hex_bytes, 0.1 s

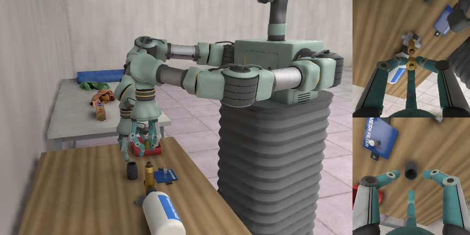R -176 483 1057, 0 100 0, -96 0 -30, 57, tips 0 -36 146, 31 19 146, -31 18 146. L -95 376 895, 0 100 0, 23 0 97, 18, tips 0 19 146, 14 -9 147, -14 -8 146. Base. Camera 1433, 0 31 95, 100 1 0

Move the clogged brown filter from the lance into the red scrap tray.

8007FF763800800800AA180085C8037B17D07FF8587C67FE7937A37FB84D83F800FA480080080080E80F800800800800800800800
